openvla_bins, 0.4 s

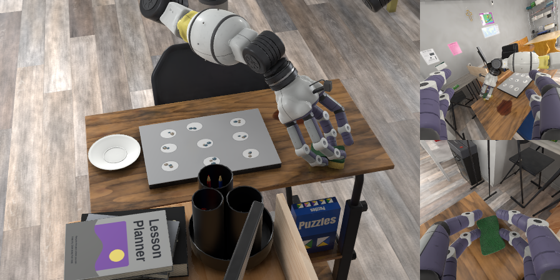R 343 25 1577, 61 75 26, -47 60 -65, 35, tips 29 -31 233, 29 29 233, -29 36 234, -29 -37 234. L 340 -508 1691, -39 67 -63, -83 3 55, 202, tips 29 117 235, 29 -117 234, -29 -117 234, -29 117 234. Camera 1841, -3 -75 -67

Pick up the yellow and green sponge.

127 117 127 128 125 126 55 128 119 131 128 141 132 128 140 132 128 117 132 128 128 128 128 128 128 255 128 128 128 128 128 128 128 128 128 128 128 128
